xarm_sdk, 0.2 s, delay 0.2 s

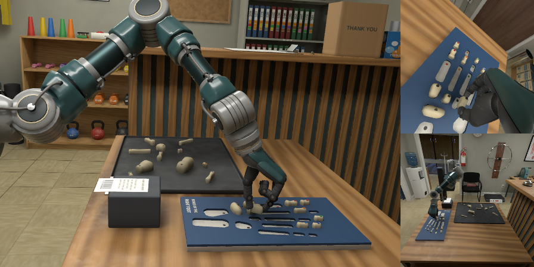R -22 -643 52, 0 15 -99, -7 -99 -15, 10, tips 15 30 124, 15 65 126, 7 44 66, -10 41 59, -22 41 53. Base. Camera -770 -388 413, 96 -15 -26, -14 -99 6
arm.set_servo_cartesian([-22.0, -643.5, 52.4, -171.7, 0.3, -4.0])
arm.set_gripper_position(85)
arm.move_thumb(14.9, 29.5, 124.5)
arm.move_index(15.4, 64.5, 125.6)
arm.move_middle(6.7, 43.7, 66.1)
arm.move_ring(-10.1, 41.3, 58.6)
arm.move_little(-21.7, 40.7, 53.3)
base.move(0.0, 0.0, 0.0)

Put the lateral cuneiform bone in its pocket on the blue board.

arm.set_servo_cartesian([-19.7, -642.6, 47.8, -171.6, 0.3, -5.0])
arm.set_gripper_position(0)
arm.move_thumb(15.9, 37.4, 123.0)
arm.move_index(16.4, 56.5, 123.6)
arm.move_middle(6.6, 43.7, 66.0)
arm.move_ring(-10.2, 41.5, 58.3)
arm.move_little(-21.2, 40.1, 54.0)
